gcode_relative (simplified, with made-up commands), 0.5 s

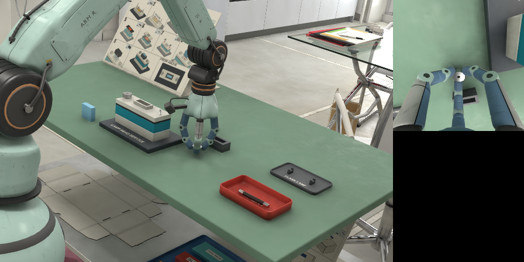R 507 28 3, 1 0 -100, 73 68 0, 18, tips 0 -16 146, 14 8 146, -17 9 146. Base. Camera -503 -867 629, 68 61 -40, 70 -71 10

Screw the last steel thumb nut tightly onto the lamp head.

G91 G1 X-7.9 Y18.1 Z59.4 A-0.3 B0.2 C37.8 S3.8
